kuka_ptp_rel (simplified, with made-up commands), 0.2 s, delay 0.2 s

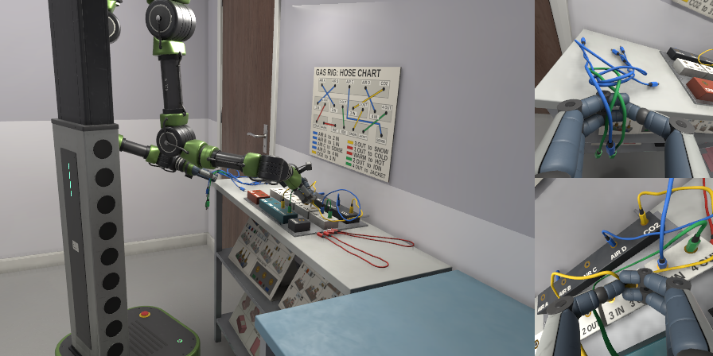R joints 68 -4 91 73 -78 46, 407 -574 926, 66 -33 -67, -67 -66 -34, 0, tips 0 -8 128, 12 3 132, -12 4 128. L joints -28 -19 89 95 -44 7, 414 -54 890, 77 -49 -41, -46 -87 19, 0, tips 0 3 129, 12 -2 131, -12 -3 130. Torso joints 744. Base. Camera -721 -1387 1334, 72 65 -24, 68 -73 3

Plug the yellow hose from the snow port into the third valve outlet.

R: PTP_REL {A1 -0.02, A2 0.08, A3 -0.88, A4 1.14, A5 0.40, A6 -1.84}
R: GRIP(0.5)
